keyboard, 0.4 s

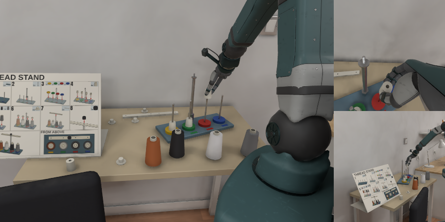R 183 354 912, -40 91 2, 43 17 89, 22, tips 15 29 124, 24 65 125, 7 67 125. Base. Camera 1309, 1 44 90, 100 -3 0

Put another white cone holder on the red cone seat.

> f38 i1 q2 l1 x15
